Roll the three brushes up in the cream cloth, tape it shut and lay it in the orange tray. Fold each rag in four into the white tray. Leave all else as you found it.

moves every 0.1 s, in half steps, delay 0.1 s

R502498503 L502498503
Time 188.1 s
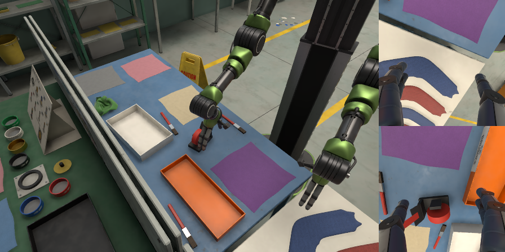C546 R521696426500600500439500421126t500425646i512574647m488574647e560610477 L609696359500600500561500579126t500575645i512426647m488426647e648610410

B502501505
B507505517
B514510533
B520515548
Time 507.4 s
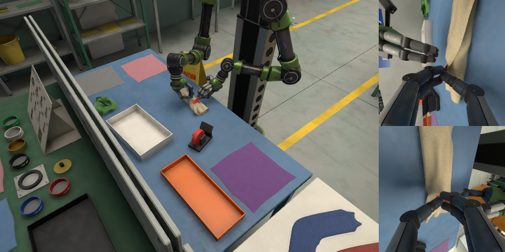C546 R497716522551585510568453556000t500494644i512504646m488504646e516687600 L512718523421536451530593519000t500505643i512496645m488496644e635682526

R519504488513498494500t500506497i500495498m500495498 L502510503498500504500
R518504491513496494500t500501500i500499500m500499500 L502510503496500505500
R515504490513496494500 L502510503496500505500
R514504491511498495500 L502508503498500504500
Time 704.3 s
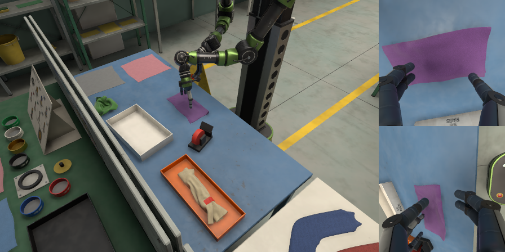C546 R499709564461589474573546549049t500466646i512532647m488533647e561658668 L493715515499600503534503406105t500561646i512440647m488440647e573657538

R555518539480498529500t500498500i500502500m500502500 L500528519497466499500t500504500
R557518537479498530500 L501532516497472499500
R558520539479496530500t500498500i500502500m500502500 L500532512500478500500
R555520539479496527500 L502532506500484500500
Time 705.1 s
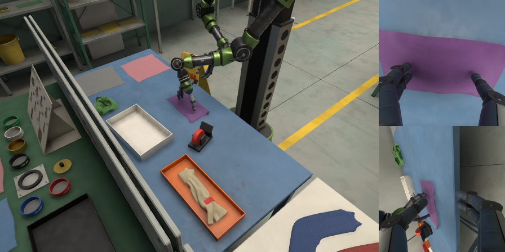C546 R516715577438563454551577537054t500464645i512535647m488535646e526652676 L492725519500600500560500420116t500567646i512434647m488434647e567653539

hold
R504500502
hold
hold
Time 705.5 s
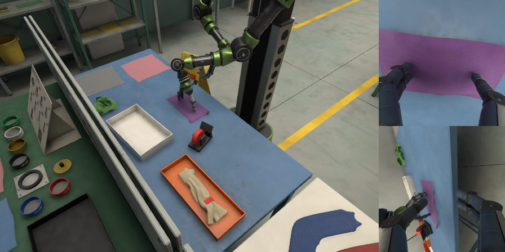C546 R517716578437562454550579536055t500464645i512535647m488535646e521652673 L493726519500600500560500420116t500567646i512434647m488434647e566653539

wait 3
R503500498
L503500498
hold
hold
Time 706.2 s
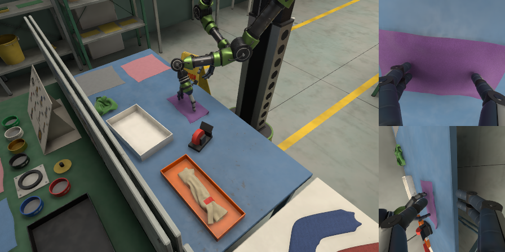C546 R517716578437562454551578536055t500464645i512535647m488535646e522652673 L493726519500600501560500420116t500567646i512434647m488434647e566653539

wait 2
L503502501
L503508501
L503512501
L502512499
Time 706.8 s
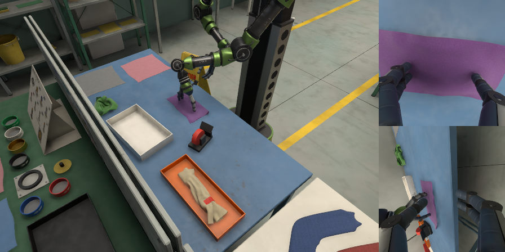C546 R517716578437562454551578536055t500464645i512535647m488535646e522652673 L493727519500600501560500420116t500567646i512434647m488434647e566653539

L502510499
L502508499
hold
L504504500t500499500
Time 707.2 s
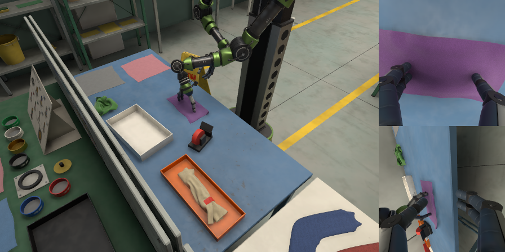C546 R517716578437562454551578536055t500464645i512535647m488535646e522652673 L492728519500600500560500420117t500568646i512434647m488434647e566653539

L504504500500506500500
L504504500500512500500
L504504500500520500500t500498500
L504504500500524500500m500501500
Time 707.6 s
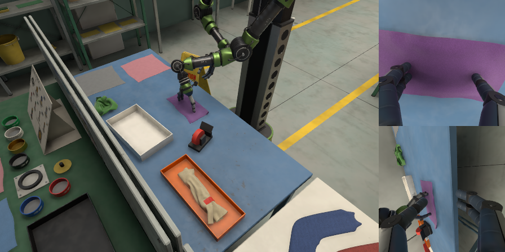C546 R517716577437562454551578536055t500464645i512535647m488535646e522652673 L492728519500600500558500419117t500568645i512434646m488433646e566653539

L504504500500526500500
L503504501500528500500
L503504501500530500500t500499501
L504504500500534500500
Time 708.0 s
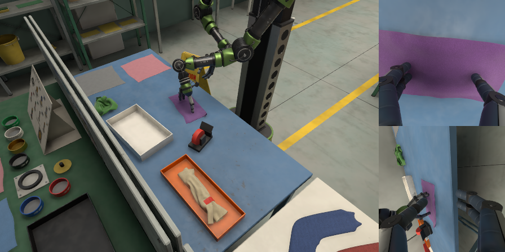C546 R517716578437562454551578536055t500464645i512535647m488535646e522652673 L492728519500600500546500411116t500567645i512434646m488434646e569654540

L504504500500536500500
L506504501500538500500
L506504501500538500500i500501501
L508504502500540500500m500501501
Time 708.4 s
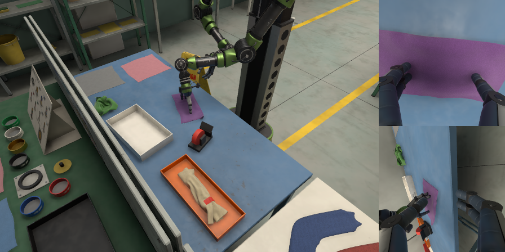C546 R517716578437562454551578536055t500464645i512535647m488535646e522652673 L492728519500600500527500404117t500567645i512434646m488434646e572656540

L510504505501540502500
L515504509501540502500
L519506512500542500500
L522506512500542500500
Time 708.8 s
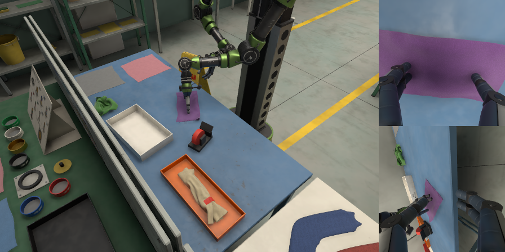C546 R517716578437562454551578536055t500464645i512535647m488535646e522652673 L493728520500600500505500400117t500567645i512434647m488434647e578659541

R503498501 L523504514500542500500
L526504514500542500500i500502500
L528506518500542500500
L528506518500542500500m500501500
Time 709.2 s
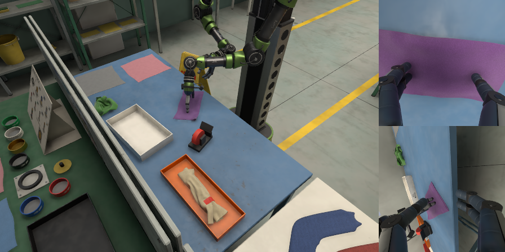C546 R517716578437562454551578536055t500464645i512535647m488535646e522652673 L496728522500600500484500401117t500568645i512434647m488434647e585662542

L529504520500542500500t500498501
L531504518500540500500
L531504518500540500500i500499500
L530506517500538500500
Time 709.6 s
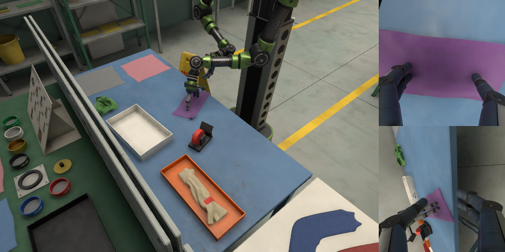C546 R517716578437562454551578536055t500464645i512535647m488535646e521652673 L500728525500600500461500408116t500568646i512435647m488435647e594664542

L528506518500538500500
L527504516500536500500t500497500
L527504516500534500500
L523506514500532500500
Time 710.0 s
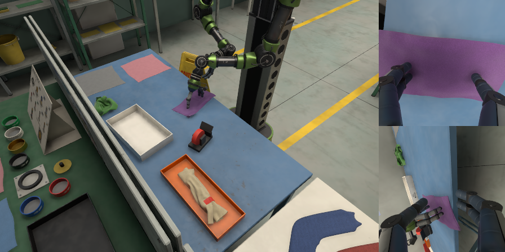C546 R517716578437562454551578536055t500464645i512535647m488535646e521652673 L504728528500600500439500421116t500567646i512434647m488435647e601665542

L522504512500528500500
L518504510500526500500m500499500
L514506508500524500500
L510506505500522500500
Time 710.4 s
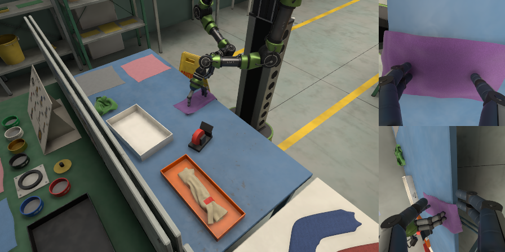C546 R517716578437562454551578536055t500464645i512535647m488535646e521652673 L507728530500600500427500432115t500566645i512434647m488434647e606666542

Lt500500501
L507504500500508500500
Lm500501500
hold
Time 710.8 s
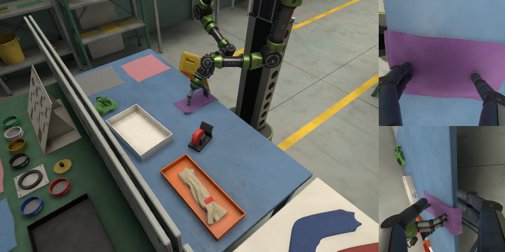C546 R517716578437562454551578536055t500464645i512535647m488535646e521652673 L508728531500600500421500439116t500567646i512434647m488433647e608666542

Lt500499500
hold
R502500499
R503500498498498501500 L504500500
R506502494 L507494500498500501500
R511506491497494502500 L512484500498500504500
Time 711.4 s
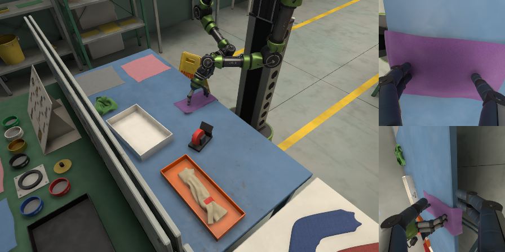C546 R517716577437562453550579536055t500464645i512535647m488535646e521652673 L508728531500600500420500440116t500567646i512434647m488434646e608666542

R515510486494492502500t500499500i500501500m500501500 L516472499496500509500t500497500i500503500m500503500
R518512484494490502500 L524462501496502512500t500493501i500505501m500506501
R517512482493490500500 L533462503495502518500t500488502i500509502m500510502
R517512482494490502500 L538464504492502521500t500499500i500501500m500501500
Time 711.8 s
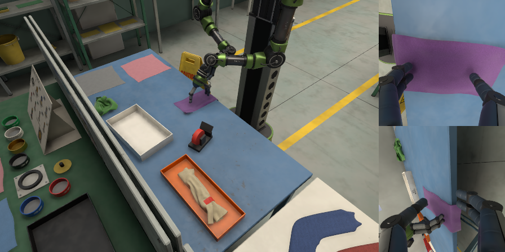C546 R519717575438560449548580536056t500463645i512536647m488536646e521653671 L511723531495600498420495440108t500562646i512437647m488437647e613667542

R515510486494492502500i500501500 L543470504489502524500t500497500i500503500m500503500
R513510487494494502500 L544474503488502526500t500502499i500499499m500500499
R511508488494494502500 L547476503488502526500t500499499i500502499m500503499
R510510486494494502500 L548480505489502528500t500498499i500502499m500503499
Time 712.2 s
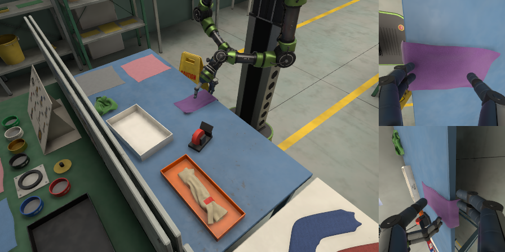C546 R521719573440558444546582535056t500463645i512536647m488536646e521654669 L517719531483598492421482441101t500559647i512440647m488441647e626666542

R510510486496494500500t500499500i500501500m500501500 L548484505488502529500i500503499m500504499
R510510486496494500500 L548490508488502529500t500496500i500504500m500505500
R510510486496494500500 L547496511488504529500t500496500i500505500m500506500
R510512486496494500500 L544502513489504531500t500495500i500506500
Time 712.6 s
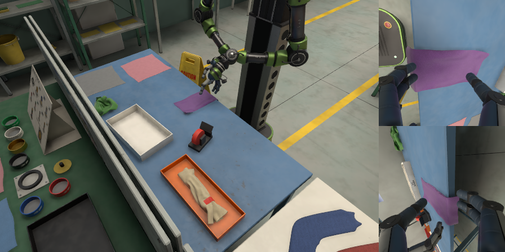C546 R523721570442555440544583534057t500462645i512537646m488537646e522655667 L524716532467593486425465444095t500557646i512443646m488445646e641663539

R510512486493494500500t500499500 L543510515489506531500t500496500i500505500m500506500
R511512484 L540516518489506531500t500496500i500505500
R511514484496494500500 L539520520489506531500t500495500i500505500m500506500
R511514484496494500500 L537524521487506532500i500505500
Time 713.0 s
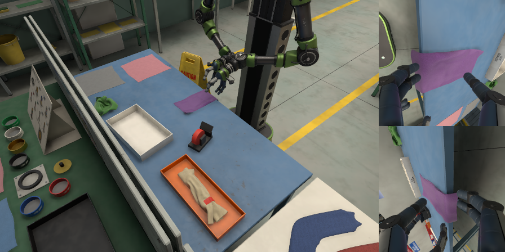C546 R525723567444553436543584532058t500462645i512537646m488537646e524657665 L532717535449583480432446450083t500551646i512450646m488452646e652658532

R511514484494494502500i500501500m500501500 L536526520487506532500t500496500i500505500m500506500
R513516483494494502500 L534528521487506532500t500495500i500505500
R512518481496494500500 L532532520486506530500i500505500m500505500
R512520481496496500500 L529538520484506531500t500495500i500505500
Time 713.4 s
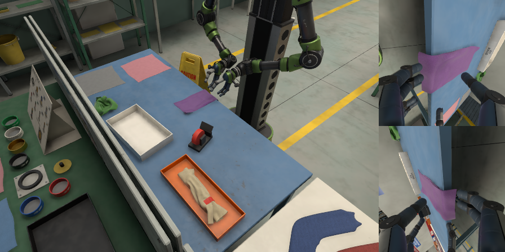C546 R527726564446550433541586531059t500461645i512537646m488537646e526658663 L538721538434571476442431457072t500546646i512456646m488458646e653656522

R510520479496496500500 L525542517483504530500t500495500i500505500m500503500
R510522482 L521544515484502527500t500498500i500501500
R508520483498498501500 L516540511486502523500t500494499i500505500m500506500
R508516486 L511532510489502516500t500498500i500502500m500502500
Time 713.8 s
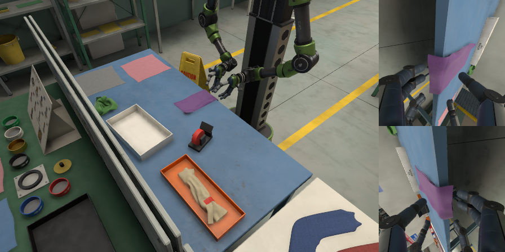C546 R529729561447549430540586530059t500461645i512537646m488537646e529660659 L542728541422556471454418466064t500541646i512460646m488461646e643658516

R505510490 L507522507493500511500t500491499i500508500m500507500
R504506495 L505512504496500505500t500501500i500501500m500499500
Lt500501500
Li500497500
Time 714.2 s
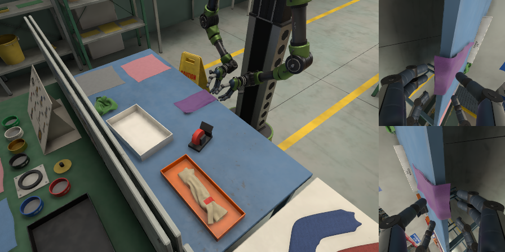C546 R529731559447548430540587530059t500461645i512537646m488537646e531661657 L543732542418549469460414470055t500536645i512464647m488465646e637660517

Li500498500
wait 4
R498500501 L498502501
R498500501498500501500
hold
